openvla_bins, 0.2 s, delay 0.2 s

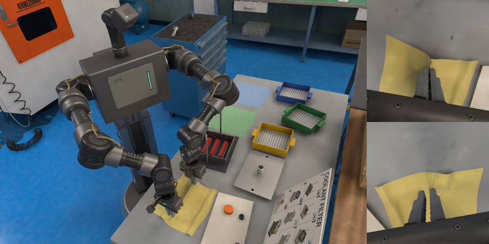R -51 387 1101, 9 76 64, -84 -29 47, 9. L 50 278 1215, 9 76 64, 84 29 -47, 2. Base. Camera 1041, -9 -76 -64

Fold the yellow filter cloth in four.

130 128 133 128 128 128 120 128 128 128 128 128 128 0 128 128 128
